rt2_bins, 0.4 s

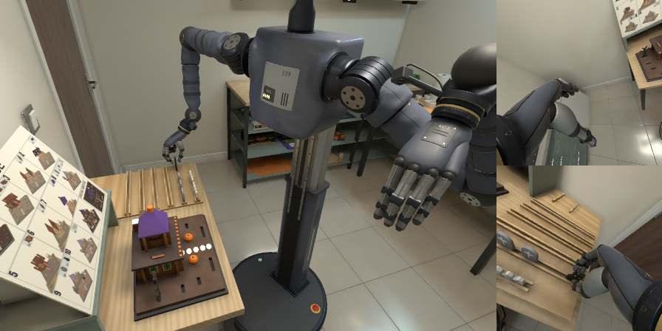R 213 -499 61, 7 16 -98, 92 -39 0, 19, tips 15 30 124, 24 63 125, 6 65 125, -10 40 66, -21 39 60. L 288 426 447, 0 0 -100, -100 0 0, 96, tips 15 12 123, 21 -106 124, 4 -106 125, -13 -107 122, -28 -104 102. Base. Camera 720 514 731, -58 -61 -54, -73 68 3

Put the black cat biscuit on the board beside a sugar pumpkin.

0 128 128 126 128 128 128 237 128 131 129 128 123 128 128 124 128 128 128 128 128 128 128 128 128 128 128 128 128 0 128 128 128 128 128 128 128 128 128 128 128 128 128 128 128 128 128 128
